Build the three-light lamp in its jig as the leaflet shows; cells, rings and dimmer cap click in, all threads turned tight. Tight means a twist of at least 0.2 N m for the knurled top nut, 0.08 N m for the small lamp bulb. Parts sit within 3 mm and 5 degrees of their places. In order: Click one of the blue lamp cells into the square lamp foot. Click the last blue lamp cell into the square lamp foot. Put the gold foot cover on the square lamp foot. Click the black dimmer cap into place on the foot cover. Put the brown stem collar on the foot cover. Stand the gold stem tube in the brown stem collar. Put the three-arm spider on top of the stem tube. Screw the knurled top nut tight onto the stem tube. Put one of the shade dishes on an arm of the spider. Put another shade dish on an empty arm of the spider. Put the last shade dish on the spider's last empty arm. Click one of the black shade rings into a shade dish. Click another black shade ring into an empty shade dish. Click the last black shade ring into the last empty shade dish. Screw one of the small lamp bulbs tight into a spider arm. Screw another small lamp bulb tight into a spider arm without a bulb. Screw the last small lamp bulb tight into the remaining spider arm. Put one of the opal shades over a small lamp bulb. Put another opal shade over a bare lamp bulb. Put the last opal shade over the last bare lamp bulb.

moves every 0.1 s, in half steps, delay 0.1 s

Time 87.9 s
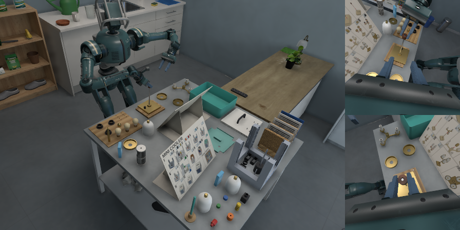C539 R480745627554574540563496422023e383718574 L499729663461565434414500551045e509700772

R500542500512500497500
R500566500510500499500
R500582500
R500588500e493532509
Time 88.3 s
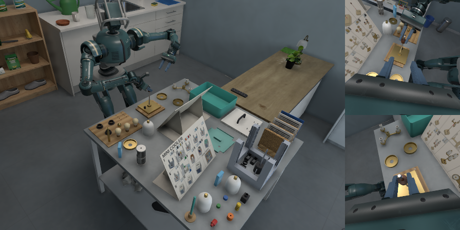C539 R480756627555571544563500422023e381724575 L499729663461565434414500551045e509700772

R500588500
R500588500
R500582500
R500566500
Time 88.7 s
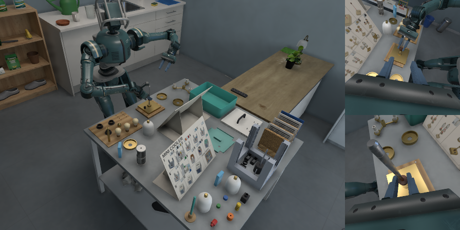C539 R480775627555571544563500422023e379732578 L499729663461565434414500551045e509700772

R498548500
R500528500
R500518500
hold
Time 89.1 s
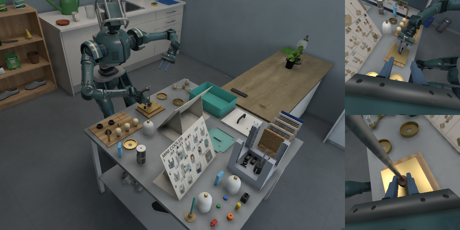C539 R480785627555571544563500422022e379737580 L499729663461565434414500551045e509700772

hold
R500502500500500500512
R500500500
R498498498
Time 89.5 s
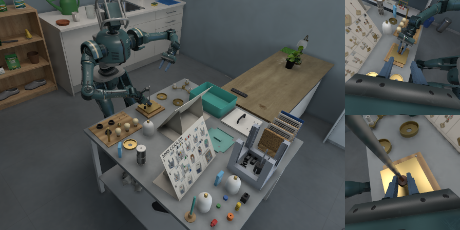C539 R480785627555571544563500422023e379737580 L499729663461565434414500551045e509700772

R495490495
R485478488
R475468477
R461460453498498504500e458460477
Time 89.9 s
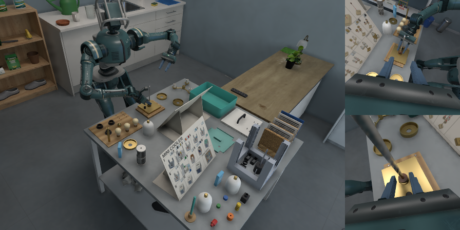C539 R477782625555571544563500422034e377736579 L499729663461565434414500551045e509700772

R451456434493498509500
R449460421490496513500
R450468415488494515500
R452472412488494515500
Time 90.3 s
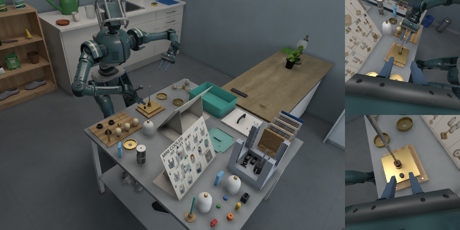C539 R468774612550576541564500423034e367727575 L499729663461565434414500551045e509700772

R452472412486494516500
R450472410484494518500
R450472411484494518500
R450474410484494518500
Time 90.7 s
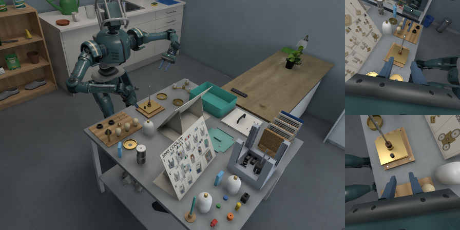C539 R456766590537587533567499426034e361719573 L499729663461565434414500551045e509700772

R450478410482494520500e491468495
R451484408482494520500e495470495
R449490405482494518500e494478497
R449498405482494518500e498484498
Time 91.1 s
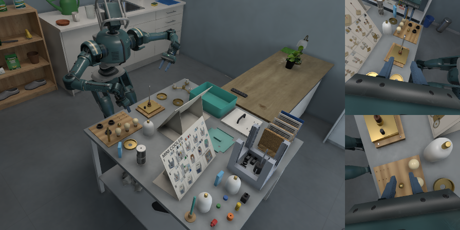C539 R444762570523595523571500429034e358712572 L499729663461565434414500551045e509700772

R449502405482494518500
R449502407482494516500
R449500407484496514500
R449500405484496514500
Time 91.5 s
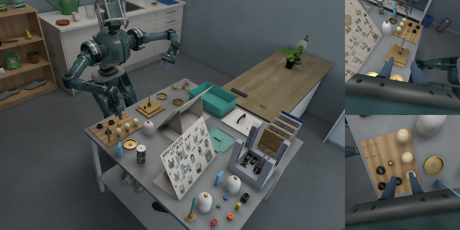C539 R432762549510599511574500432034e358710571 L499729663461565434414500551045e509700772

R453502408484496512500
R464502427489496509500
R474502449493498507500
R484500468
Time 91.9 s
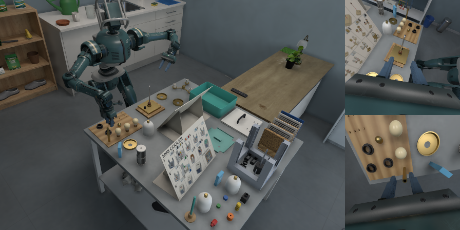C539 R423762531501600502575500434034e359709571 L499729663461565434414500551045e509700772

R492500483496500502500
R497500494
hold
hold
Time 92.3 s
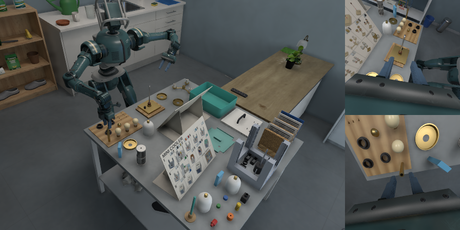C539 R421762528500600500575500434034e360708571 L499729663461565434414500551045e509700772

hold
R500500498
hold
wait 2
R498514502500500500494
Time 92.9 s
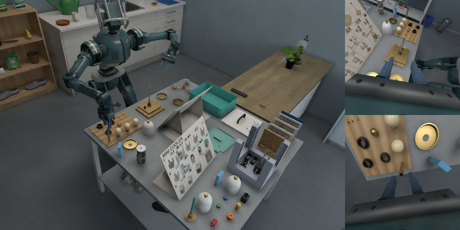C539 R421762528500600500575500434034e360708571 L499729663461565434414500551045e509700772

R496530502e498504500
R494542499e496506502
R496544498
R498540500
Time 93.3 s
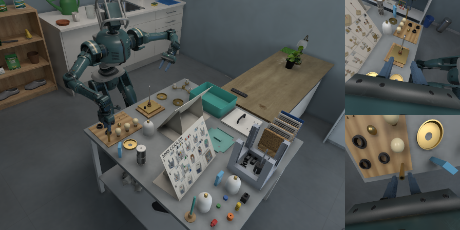C539 R420769528500600500575500434028e359709571 L499729663461565434414500551045e509700772

R500530502
R500518500
R500510500
R500504500
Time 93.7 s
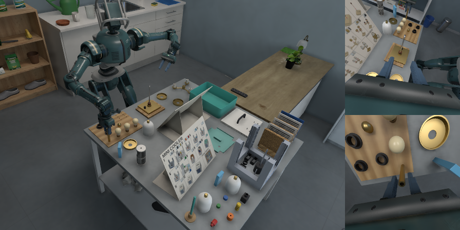C539 R420775528500600500575500434028e360712571 L499729663461565434414500551045e509700772

hold
R500500500
hold
R500500500500500500472
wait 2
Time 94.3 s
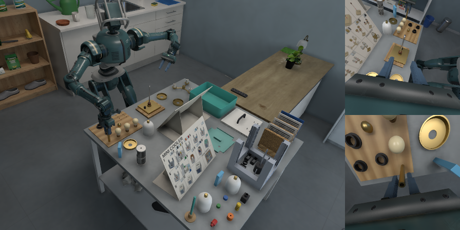C539 R420775528500600500575500434025e360712572 L499729663461565434414500551045e509700772

hold
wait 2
R500498500
R500486500
R500470500
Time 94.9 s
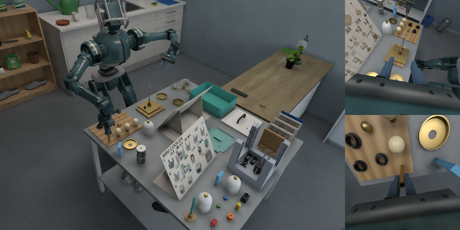C539 R420775528500600500575500434014e360712572 L499729663461565434414500551045e509700772

R500448500
R502430502
R508418515500498500500
R518414532500496500500
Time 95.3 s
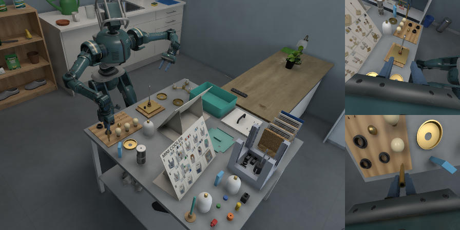C539 R420764528500600500575500434014e359709571 L499729663461565434414500551045e509700772

R532426554500496500500e506474497
R544444572502494500500e512478497
R549460582502492502500
R548466584500492502500
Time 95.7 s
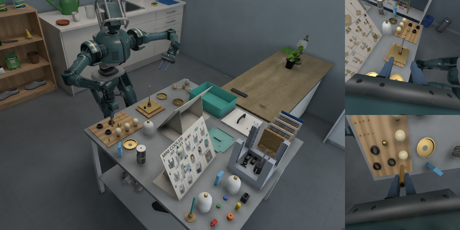C539 R427748539500600500578499437014e359703571 L499729663461565434414500551045e509700772

R550466585500490500500
R550468587500490500500
R552468587500490500500
R552466587502490500500e548484502 Le500502500
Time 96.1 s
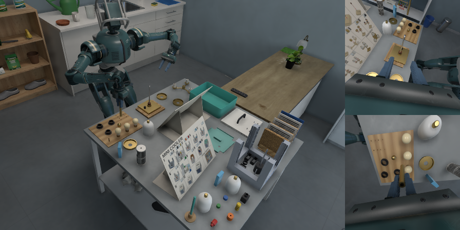C539 R438741558500600499582500443014e366702570 L499729663461565434414500551045e509700772

R550466585502490500500e550480504
R550468585500490500500e554474506
R550468585500490500500e557464511
R550468585500490498500e557458515
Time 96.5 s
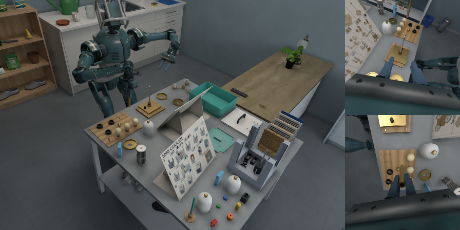C539 R450733578499600500586500449014e378698571 L499729663461565434414500551045e509700772

R552466587500490498500e560460519
R552466585500490500500e564464524
R550468585502490500500e565460530
R550468587502490500500e566452538
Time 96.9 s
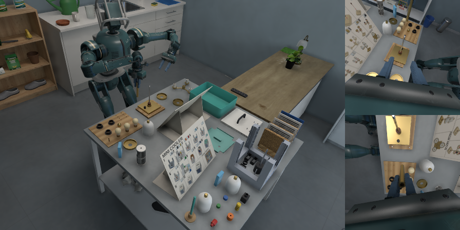C539 R461726597500600499590500456014e392689576 L499729663461565434414500551045e509701772

R550466587500492500500
R549468582500492500500
R540474567
R529482548500496498500
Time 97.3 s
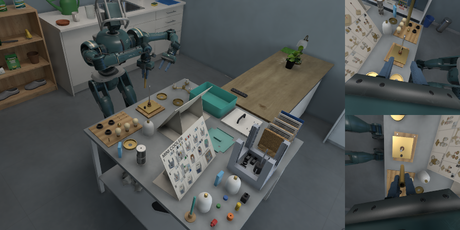C539 R472719616499600500593501462014e407681585 L499729663461565434414500551045e509701772

R517488528
R510494515
hold
R502500502
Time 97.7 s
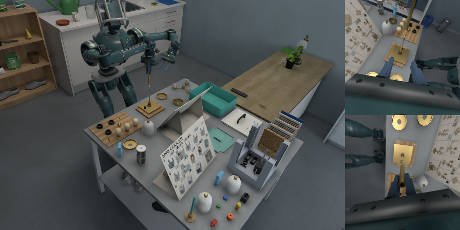C539 R477716623500600500593500464014e413679590 L499729663461565434414500551045e509701772

hold
hold
hold
R503510510
R508518519498500502500
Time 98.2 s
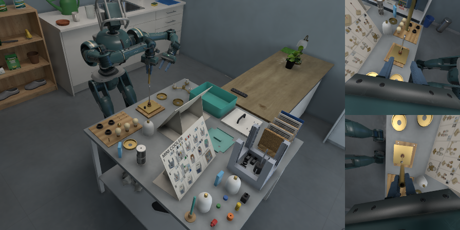C539 R477716624500600500593500464014e413679590 L499729663461565434414500551045e509701772

R507520513
R503516504
R500514500
R498512500
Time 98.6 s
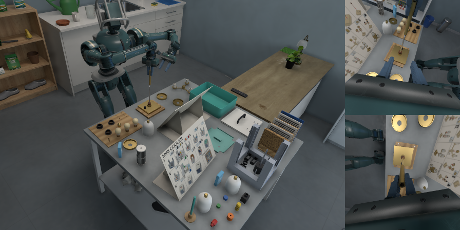C539 R478721626499600499593500464014e415680591 L499729663461565434414500551045e509701772

R500512502
R500510502
R500506500
R500502500
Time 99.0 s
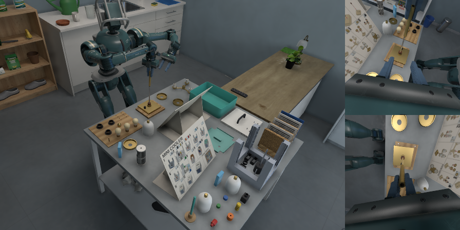C539 R478723626499600499593500464014e415682590 L499729663461565434414500551045e509701772

hold
hold
R506502503497500506500
R511504505497500510500
R509506505497500508500
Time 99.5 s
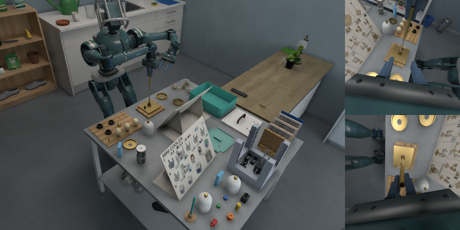C539 R479723626498600498593502464014e416682591 L499729663461565434414500551045e509701772

R504508502
R502510502
R502510502
R502506502
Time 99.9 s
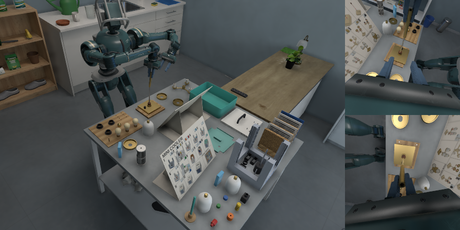C539 R480725627494600496593505464014e418682593 L499729663461565434414500551045e509701772

hold
hold
R502492500
R500484500502500496500e492486497
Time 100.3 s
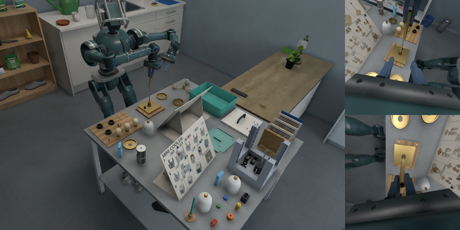C539 R480726627494600497593505464014e418683593 L499729663461565434414500551045e509701772

R489486495508500487500
R479498489513500479500
R483508492510500485500
R492510497
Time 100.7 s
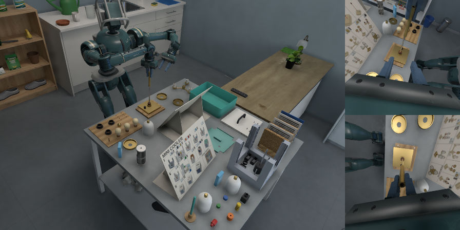C539 R477724625505600503593496464014e412682588 L499729663461565434414500551045e509701772

R496510500
R498510500
hold
R496504500
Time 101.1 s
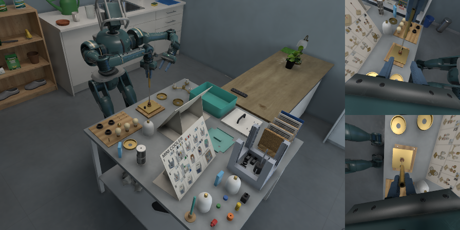C539 R477726625506600503593495464014e410684586 L499729663461565434414500551045e509701772

hold
hold
R504518502497500510500
R509538505494500513500
R507558505495500509500
